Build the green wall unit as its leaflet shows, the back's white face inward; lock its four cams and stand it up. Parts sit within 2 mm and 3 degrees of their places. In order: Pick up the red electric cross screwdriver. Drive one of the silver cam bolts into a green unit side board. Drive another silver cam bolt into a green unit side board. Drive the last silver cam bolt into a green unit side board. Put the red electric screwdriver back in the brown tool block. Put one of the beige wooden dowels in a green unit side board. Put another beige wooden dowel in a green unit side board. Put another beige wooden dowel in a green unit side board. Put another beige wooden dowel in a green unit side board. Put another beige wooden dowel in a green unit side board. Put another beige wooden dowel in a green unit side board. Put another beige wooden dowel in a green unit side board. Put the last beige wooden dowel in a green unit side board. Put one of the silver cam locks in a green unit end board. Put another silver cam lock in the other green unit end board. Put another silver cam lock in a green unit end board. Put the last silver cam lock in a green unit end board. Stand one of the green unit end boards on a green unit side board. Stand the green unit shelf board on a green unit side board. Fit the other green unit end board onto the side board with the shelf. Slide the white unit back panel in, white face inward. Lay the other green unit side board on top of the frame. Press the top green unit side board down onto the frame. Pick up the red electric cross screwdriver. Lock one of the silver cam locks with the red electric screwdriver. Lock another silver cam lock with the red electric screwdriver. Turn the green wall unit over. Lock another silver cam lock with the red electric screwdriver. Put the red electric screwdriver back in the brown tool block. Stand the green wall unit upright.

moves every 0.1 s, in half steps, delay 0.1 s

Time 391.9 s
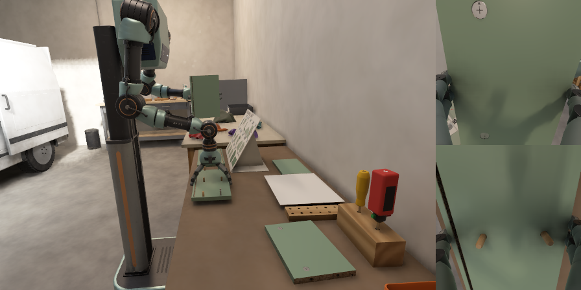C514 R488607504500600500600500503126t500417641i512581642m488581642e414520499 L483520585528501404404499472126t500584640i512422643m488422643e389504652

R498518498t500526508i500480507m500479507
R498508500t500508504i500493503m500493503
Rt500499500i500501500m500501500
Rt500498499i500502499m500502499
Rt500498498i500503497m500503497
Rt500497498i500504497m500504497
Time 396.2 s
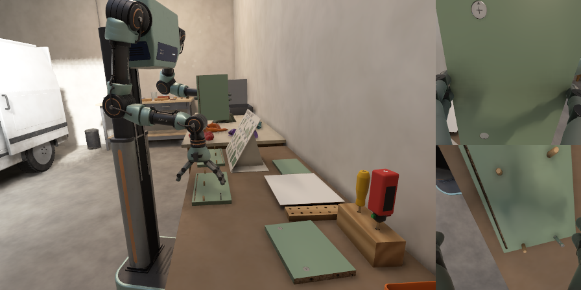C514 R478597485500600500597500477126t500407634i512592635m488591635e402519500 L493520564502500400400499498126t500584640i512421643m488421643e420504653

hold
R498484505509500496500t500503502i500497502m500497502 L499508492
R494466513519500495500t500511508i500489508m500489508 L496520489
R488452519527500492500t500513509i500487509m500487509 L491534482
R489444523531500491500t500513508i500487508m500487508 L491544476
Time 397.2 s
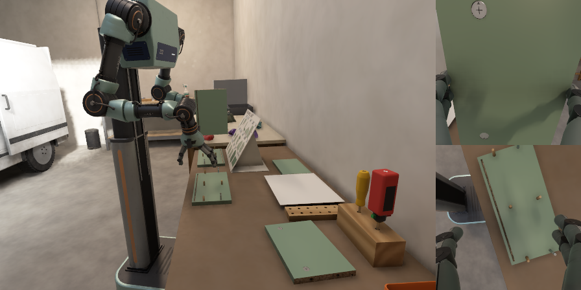C514 R475577494511593535597498477124t500428645i512569646m488568646e391515484 L491539555503500400400499497126t500584640i512421643m488421643e416513631

R488436530536500493500t500505500i500488500m500488500 L490574461
R488434530535500491500t500510500i500489500m500489500 L490574461
R486434531536500493500t500511500i500488500m500488500 L490572461
R487434533538500492500t500510500i500488500m500488500 L492564467
R485434533538498492500t500509500i500488500m500488500 L495554474
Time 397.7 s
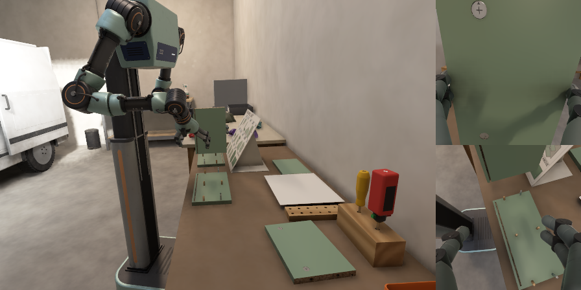C514 R472560503517577562597498476096t500438646i512551647m488551647e383508468 L488559544503499400400499497126t500584640i512421643m488421643e420518615

R482434532536500493500t500509500i500488500m500488500 L496540489
R480432533536500493500t500509500i500488500m500488500 L497528497
R477432534536500493500t500510500i500488500m500488500 L499514503
R478436532534500494500t500510500i500488500m500488500
R482448526528500496500t500510500i500488500m500488500
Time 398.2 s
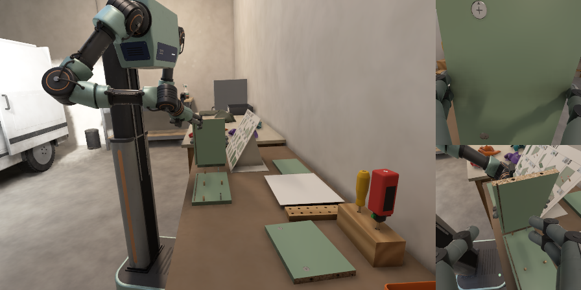C514 R468542512521551583597499476066t500451646i512534647m488534647e378498455 L487570540503500400400499497126t500584640i512421643m488421643e425519611

R488462519520500497500t500510500i500488500m500488500
R493480511t500511500i500495500m500495500
R497494503504500499500t500512500i500495500m500495500
Rt500513500
Rt500513500
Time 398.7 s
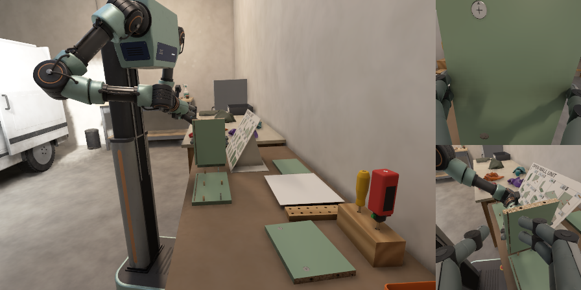C514 R465533516523537590597500476038t500467646i512521647m488521647e375494452 L487570540503500400400499497126t500584640i512421643m488421643e425519611

Rt500504499i500495499m500495499
R499498503t500512495i500489496m500489496
Rt500505498i500497499m500497499 L499500503
Rt500511497i500495498m500494498
Rt500497502i500505502m500504502
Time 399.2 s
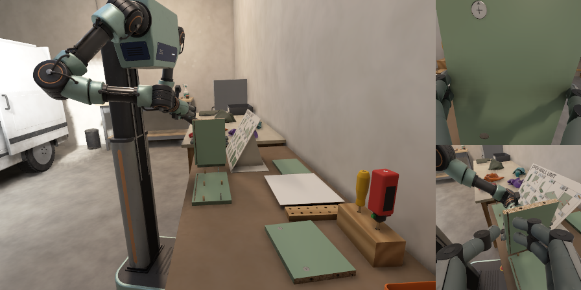C514 R465533516523537590597500475013t500482643i512513644m488513644e375494452 L487570541503500400400499497126t500584640i512421643m488421643e425519611

Rt500497502i500505502m500505502 L501498502
Rm500506502
Ri500503501
R501500515 L500502500
R506504538 L500508500
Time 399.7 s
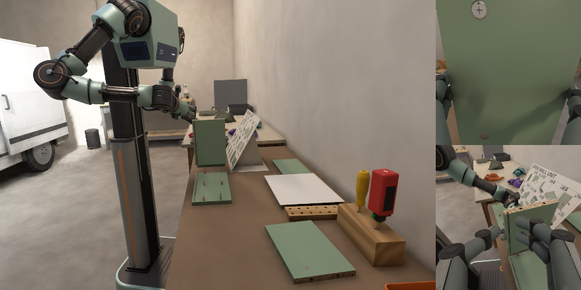C514 R465533516523537590597500475020t500481645i512518647m488518647e375494452 L487570541503500400400499497126t500584640i512421643m488421643e426519612

R512506560 L500514500498500501500
R514506572 L499516503496500501500
R515508575498500501500 L499512503
R516512566
R511518553 L498500501
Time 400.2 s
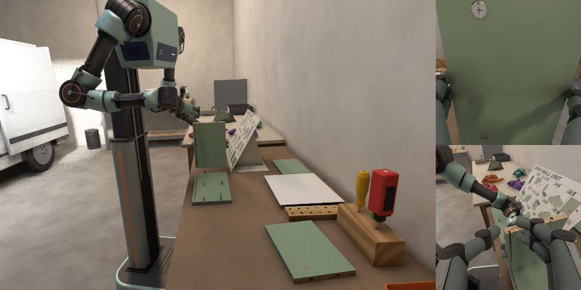C514 R469535531523537590597500475021t500481645i512518647m488518647e376508485 L487574541503499400400498497126t500584640i512421643m488421643e429520611

R508520538
R505516526
hold
R499500503
hold
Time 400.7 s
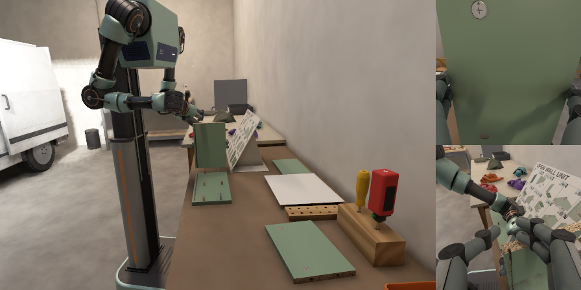C514 R471539540523537590597500475021t500481645i512518647m488518647e381510506 L487574541503499400400498497126t500584640i512421643m488421643e429520611

hold
L500500500
L500504500
L500508500
L500508500
L500508500
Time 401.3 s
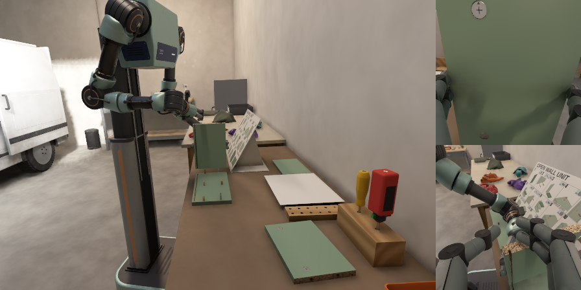C514 R471539540523538590597500475021t500481645i512518647m488518647e381510506 L487575541503499400400498497126t500584640i512421643m488421643e430520610

L500508500
L498510501
L498510501
L500506500
L500504500500500500500
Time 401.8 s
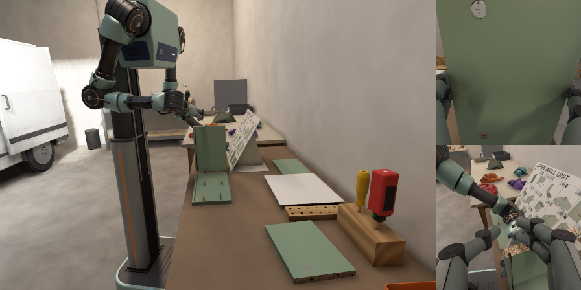C514 R471539540523538590597500475021t500481645i512518647m488518647e381510506 L487578541503498400400499497126t500584640i512421643m488421643e433521610

hold
hold
R500516500
R500532500
R500536500 L498508501
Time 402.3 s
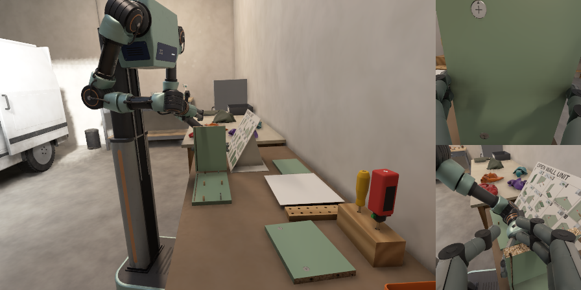C514 R471541540523538590597500475021t500481645i512518647m488518647e381510506 L488578541503498400400498497126t500584640i512421643m488421643e433521610

R499530498 L498514501
R499526498 L498518501
R500524500 L498522501
R500526500 L500524500
R500528500m500502501 L501524502
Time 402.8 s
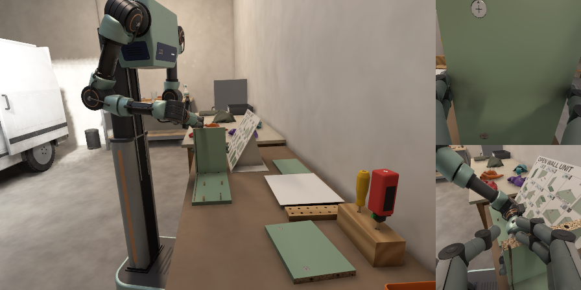C514 R471548540523537590597499475020t500481645i512518647m488517646e382511504 L487580540503498400400499497126t500584640i512421643m488421643e436521609

R501532497
R501532497m500504502 L501514502
R499532498
Rm500507503
hold
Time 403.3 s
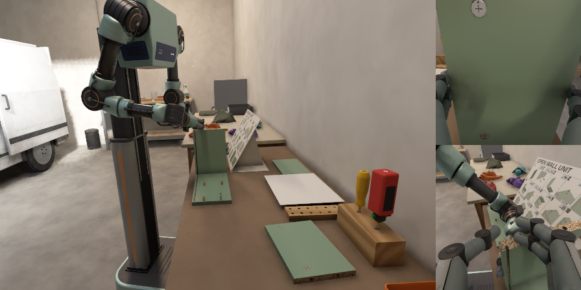C514 R472550540524535591597497475019t500481645i512518647m488515644e383511504 L487582541503497400400500497126t500584640i512421643m488421643e439521609

Rm500509504
Rm500509504
Rm500510504
Rm500511505 Lt500474509i500518506m500519506
L500510500t500492504i500506503m500506503
Rm500512505 L500506500t500501500i500499500m500499500
Rm500513505 L500502500t500502499i500498499m500498499
R497528499 L500498500t500503498i500498498m500497498
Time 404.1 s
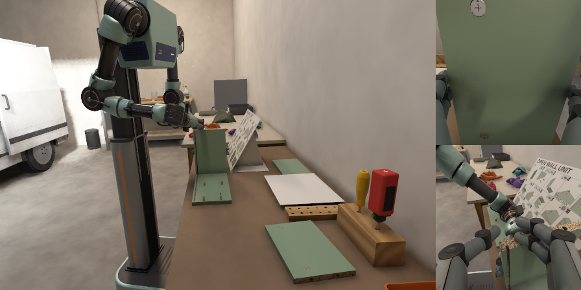C514 R471550540524535591597497475019t500481645i512518647m488515645e383511503 L487582541503498400400500497126t500586639i512419642m488419642e438521609

R497514499m500515506 L500496500t500503497i500497497m500497497
R497496497m500515506 Lt500509492i500488492m500488492
R499478496m500515505 Lt500507495i500486491m500488492
R501458491 L501500504t500504497i500492495m500492495
R495440476m500496498 L500500523i500499499m500499499
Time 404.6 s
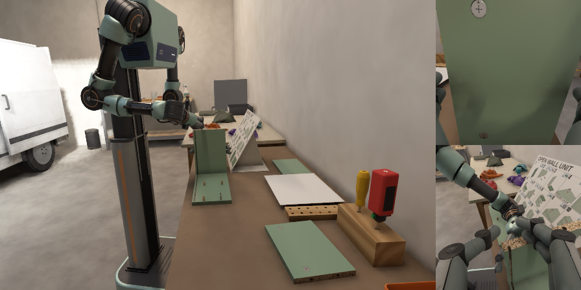C514 R471547540523537590597499475026t500481645i512518647m488529651e381511504 L487582541503498400400499497126t500594633i512407635m488408635e436521609

R495432463t500496500i500504500m500494496 L496500542
R515424467t500488500i500513500m500502496 L495500549
R540420476t500480501i500520500m500514498 L497500544t500496503i500504503m500504503
R560420484t500474500i500526500m500523499 L501500525t500489508i500512508m500512508
R566424488t500472500i500528500m500527500 L502500510t500489508i500512508m500512508
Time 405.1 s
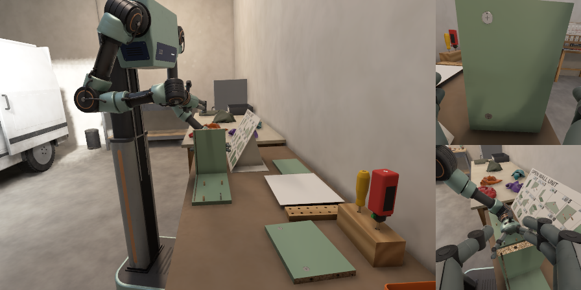C514 R476527532523538590597500475048t500467646i512531647m488533647e383512490 L487582551503499400400499497126t500592634i512409636m488409636e436521615

R554438490t500472500i500529500m500528500 Lt500489508i500512508m500512508
R538454492t500471499i500528499m500528499 Lt500489506i500511506m500510506
R518476496t500474497i500525496m500525496 L497500499t500489504i500511504m500510504
Rt500477493i500523493m500523493 Lt500490503i500511503m500511503
R496500501t500489495 Li500511501m500511501
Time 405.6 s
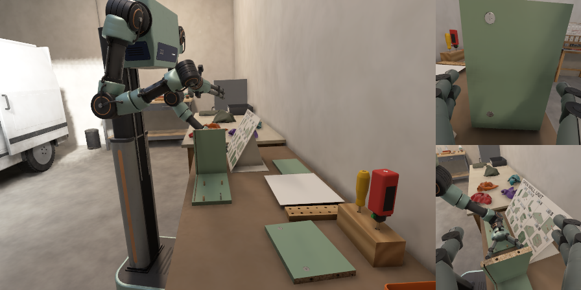C514 R487515530523538590597500475126t500425645i512572646m488573646e399518485 L487582551503498400400498497126t500574645i512427646m488426646e436521616

Rt500492496 Li500513500m500513500
Rt500496498i500504498 Lt500497500i500512500m500512500
Lt500492500i500512500m500512500
Rm500501499 Lt500490500i500512500m500512500
Lt500490500i500512500m500512500
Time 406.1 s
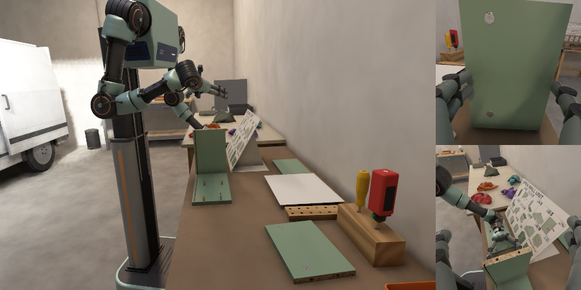C514 R487515530523538590597500475126t500414639i512584641m488584641e398518485 L487582551503498400400498497104t500566646i512445647m488444647e436521616

R498498501 Lt500491499i500512500m500512500
Lt500491499i500512500m500512500
Lt500491499i500512500m500512500
Lt500491500i500512500m500512500
Lt500490500i500512500m500512500
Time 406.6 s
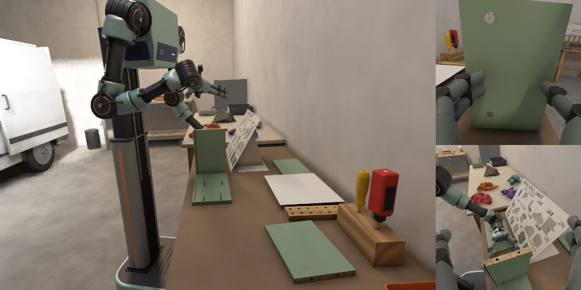C514 R487515530523538590597500475126t500414639i512584641m488585640e398518485 L487582551503498400400498497072t500551645i512462647m488462647e437521616

Lt500489500i500512500m500512500
Lt500490500i500512500m500512500
Lt500488500i500511500m500511500
Lt500488500i500505500m500505500
Lt500488500i500504500m500504500
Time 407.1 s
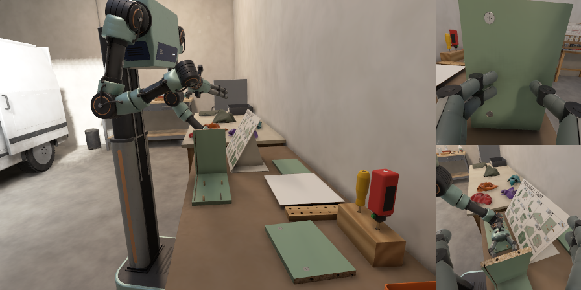C514 R487515530523538590597500475126t500414639i512584640m488585640e398518485 L487582551503498400400498497041t500536645i512479647m488478647e437521616

Lt500488500m500502500
Lt500495500i500501500m500501500
Lt500492498i500508498m500508498
Lt500497500i500501500m500501500
Lt500493498i500505498m500505498
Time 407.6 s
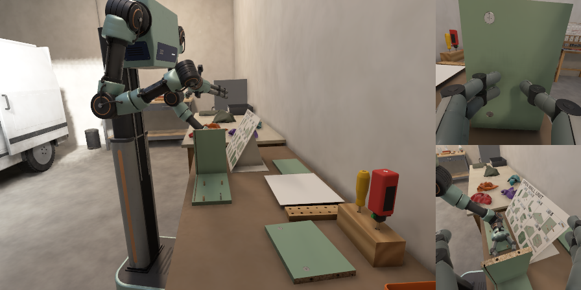C514 R487515530523538590597500475126t500414639i512584640m488585640e398518485 L487582551503498400400498497023t500523645i512483646m488483646e437521616

Lt500485495i500510496m500510496
L504494505502502495500t500499500i500500499m500501500
L514484510510504488500t500503502i500495502m500495502
L525476514516506481500m500492503
L529470519521506475500
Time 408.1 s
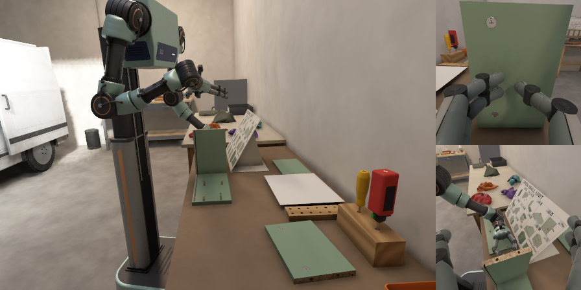C514 R487515530523538590597500475126t500414639i512584640m488585640e398518485 L490580552501503400400505500016t500518644i512485645m488485646e436521617

L532466522522506474500
L534464522524506474500
L535464519524506472500
L533464520524506472500
L533462520524506472500
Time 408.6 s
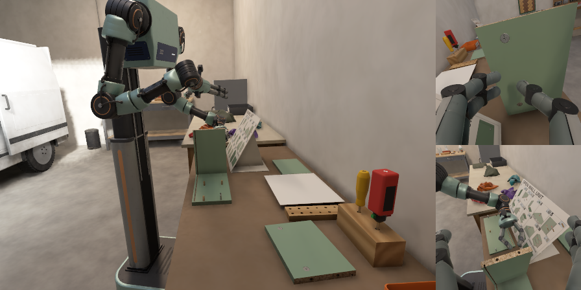C514 R487515530523538590597500475126t500414639i512584640m488585640e398518485 L499572558498524403405528509021t500520645i512482647m488482647e431519624

L531462520524504474500
L531462520524504474500
L531464520524504474500
L533462520524504472500
L531462520526504471500
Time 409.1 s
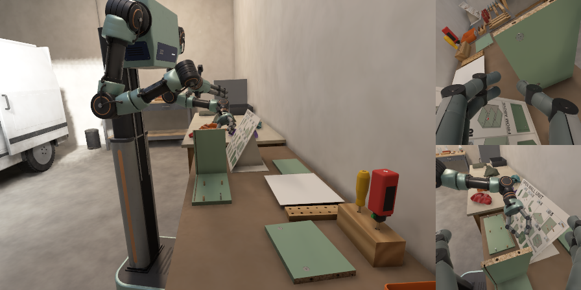C514 R487515530523538590597500475126t500414639i512584640m488585640e398518485 L508563563503545411415548522021t500520645i512482647m488482647e431517631

L531462520524504474500
L531464520524504474500
L531462520526504471500
L529462519524504474500
L529462519524502474500
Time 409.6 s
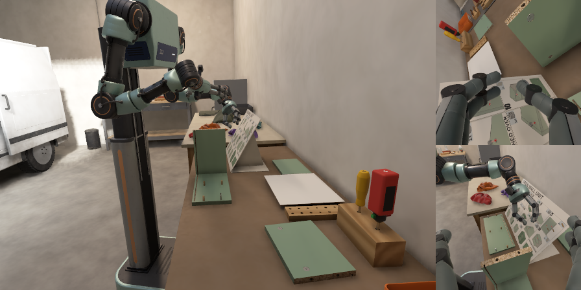C514 R487515530523538590597500475126t500414639i512584640m488585640e398518485 L517553569514563423430561538021t500520645i512482647m488482647e433516636

L529462521524502472500
L529462521526504471500
L529464519526504473500
L531462520526502473500
L529462521524502474500
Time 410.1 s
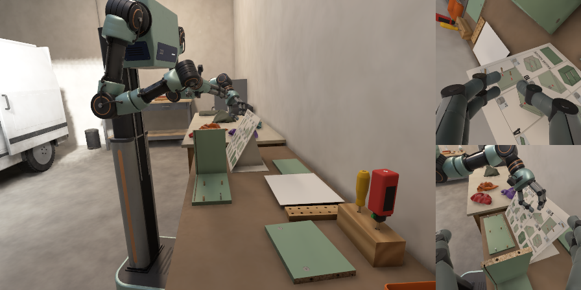C514 R487515530523538590597500475126t500414639i512584640m488585640e398518485 L526544575529573438448566554021t500520645i512482647m488482647e435515638

L527462522524502472500
L527462522524502472500
L529462521526502473500
L529462521526500473500
L527462522524500472500
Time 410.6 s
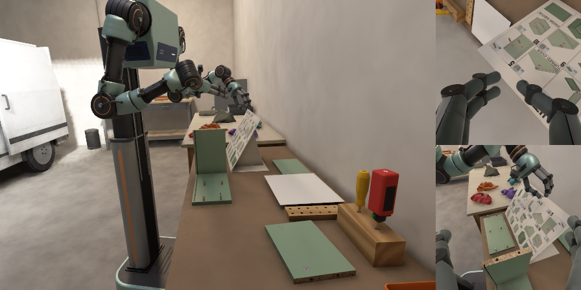C514 R487515530523538590597500475126t500414639i512584640m488585640e398518485 L535534581547576454466563570021t500520645i512482647m488482647e438516637

L527462522526502471500
L527462522526502473500
L527462522524500474500
L524468519521500477500
L518474515517500483500
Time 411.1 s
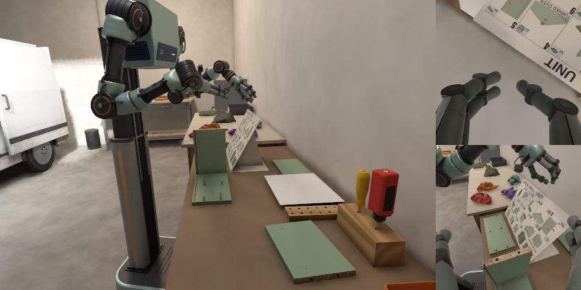C514 R487515530523538590597500475126t500414639i512584640m488585640e398518485 L543524587565570470481553583021t500520645i512482647m488482647e439518632

L510484509511500489500
hold
L498498501
hold
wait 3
L497498499
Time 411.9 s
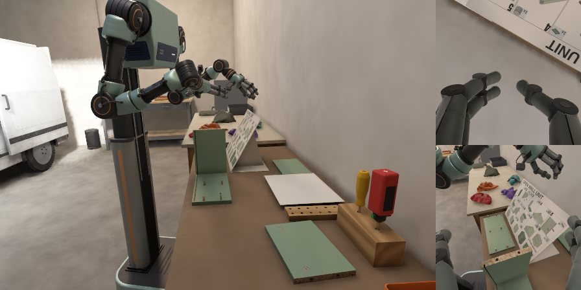C514 R487515530523538590597500475126t500414639i512584640m488585640e398518485 L545522589569568474485548586021t500520645i512482647m488482647e439519629

hold
hold
hold
B500499503
B502495511
B505491523
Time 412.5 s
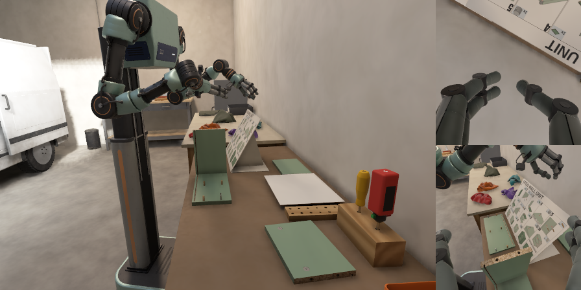C514 R487515530522538590597500476126t500414639i512584640m488585640e399518485 L545522589569568475484548586021t500520645i512482647m488482647e439519629

B507486535
B509482545
B512477555
B514475562
B515472571
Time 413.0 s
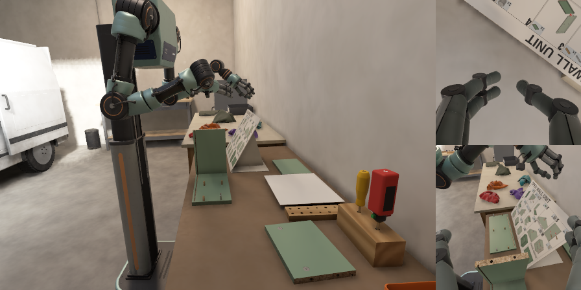C514 R493515532508538592600500492126t500414639i512584640m488585640e411518475 L541522599572567486471548583021t500520645i512482647m488482647e431519623

B516471574
B517469577
L498498500 B518468581
B518469581
B517470579
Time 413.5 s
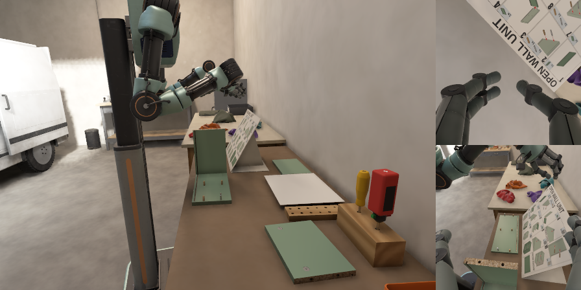C514 R503515538482538591598500520126t500414639i512584640m488585640e439518460 L530521616573567507449548571021t500520645i512482647m488482647e418519608

B516471573
B515473568
B513476560
B511480552
B508484541
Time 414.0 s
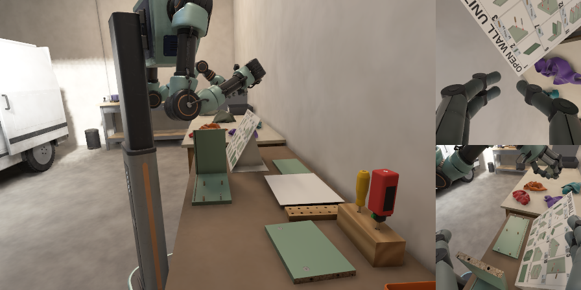C514 R510515545459538583590500544126t500414639i512584640m488585640e469518454 L517522627569568525433548556021t500520645i512482647m488482647e410519591

B506488531
B504492519
B502496508
hold
hold
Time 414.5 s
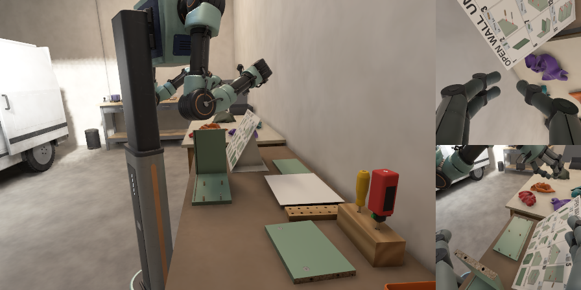C514 R512515548453538580586500551126t500414639i512584640m488585640e481518454 L512522630567568531428548550021t500520645i512482647m488482647e408519584

hold
R498508499e500510500 L498508499e500510500
R499524497e500526500 L499522497e500524500
R499540497e500538500 L499540497e498538499
R500548500e497542501 L498548499e497542497
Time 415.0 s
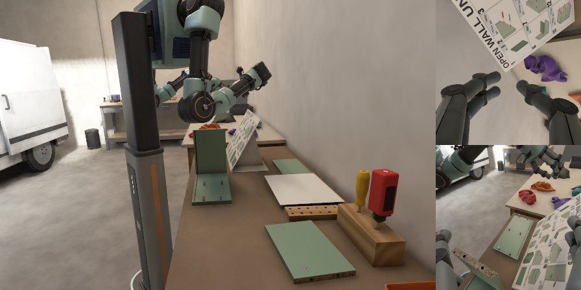C514 R512519548453538580586500551126t500414639i512584640m488585640e481520454 L512525630567568531428548550021t500520645i512482647m488482647e408521584

R498550499e497542501 L498550499e498542495
R498542499e498542499 L498542499e499542497
R498542499e500542500 L499542497e500544500
R498538499e500542500 L499538497e500542500
R499534497e503542499 L498534499e503542503
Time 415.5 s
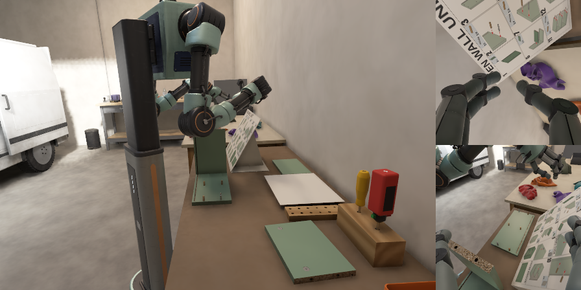C514 R512532548453538580586500551126t500414639i512584640m488585640e480532454 L512538630567568531428548550021t500520645i512482647m488482647e408533583

R499518497e506534501 L498518499e503532508
hold
R498498499
hold
hold
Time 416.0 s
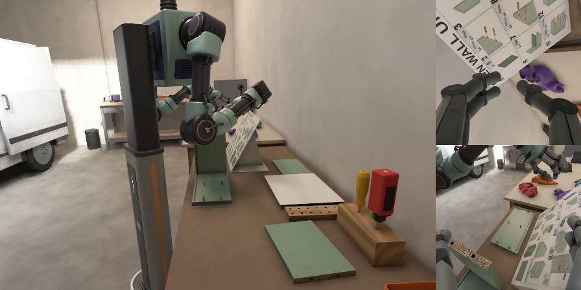C514 R512535548453538580586500551126t500414639i512584640m488585640e481538454 L512542630567568531428548550021t500520645i512482647m488482647e408539584

hold
B500501500
B498503499
hold
hold
hold
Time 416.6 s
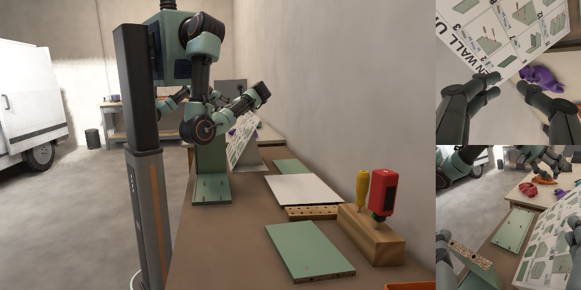C514 R511535548453538580586500551126t500414639i512584640m488585640e480538454 L512542631567568531428548550021t500520645i512482647m488482647e408539584

hold
hold
hold
hold
R526500501493502490500
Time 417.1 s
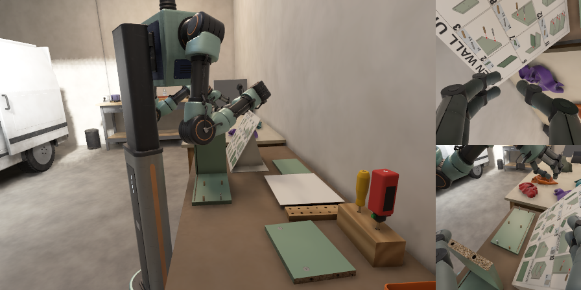C514 R511535548453538580586500551126t500414639i512584640m488585640e480538454 L512542631567568531428548550021t500520645i512482647m488482647e408539584

R557502499486502483500
R586510499479504478500
R599518499478504475500
R601528500475506478500
R599536499471506481500
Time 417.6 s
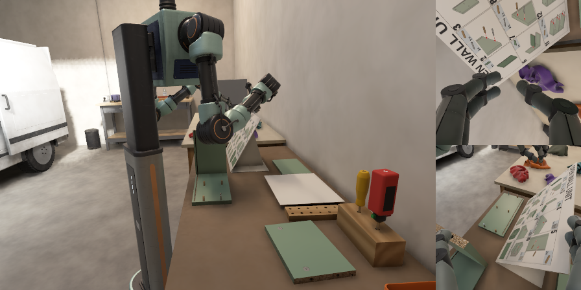C514 R528538548461554575587494549126t500414639i512584640m488585640e497539456 L512542631567568531428548550021t500520645i512482647m488482647e408539584

R595544499470508484500
R594550501469508486500
R591554504468508488500
R592560506467510490500
R586562508467512491500
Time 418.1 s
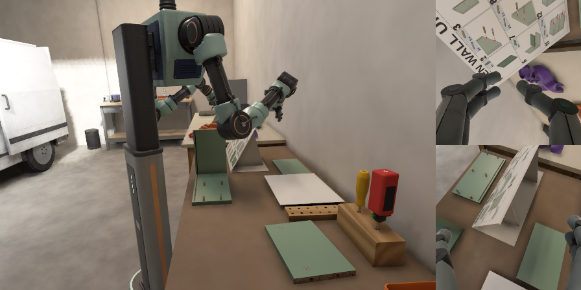C514 R555551547474577558589496546126t500414639i512584640m488585640e512538469 L511542631567568531428548550021t500520645i512482647m488482647e408539584

R582564513467514491500
R574562520467518491500
R571564528466520493500
R560562532468522492500
R551562534468524492500
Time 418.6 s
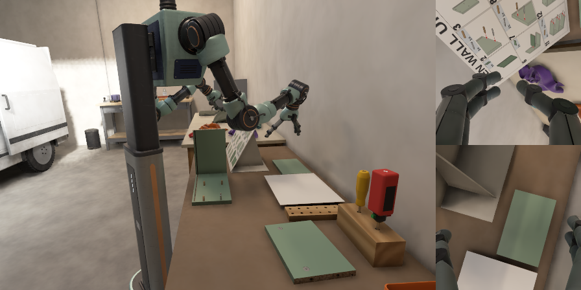C514 R577569551484592535594504533126t500414639i512584640m488585640e521534488 L511542631567568531428548550021t500520645i512482647m488482647e408539584

R537562534469524490500
R524562535470524489500
R508562536470524489500
R498562534473524488500
R493556525481518489500
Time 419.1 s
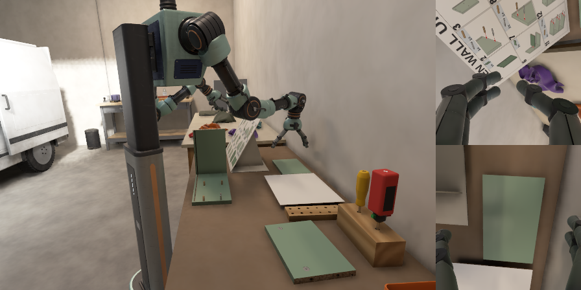C514 R586586559495599509599504511126t500414639i512584640m488585640e525526507 L511542631567568531428548550021t500520645i512482647m488482647e407539584

R492548512490510493500
R495526502
hold
R498498499
hold
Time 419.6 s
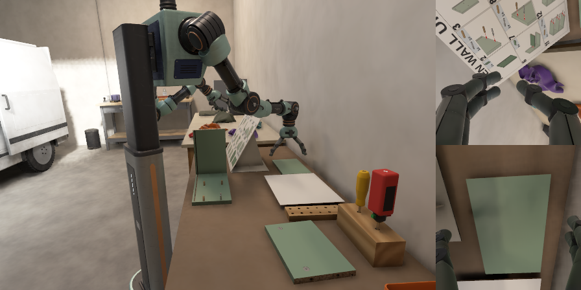C514 R586596563500600500600500502126t500414639i512584640m488585640e526523513 L511542631567568531428548550021t500520645i512482647m488482647e407539584

hold
hold
R501510478
R503522460
R504526451
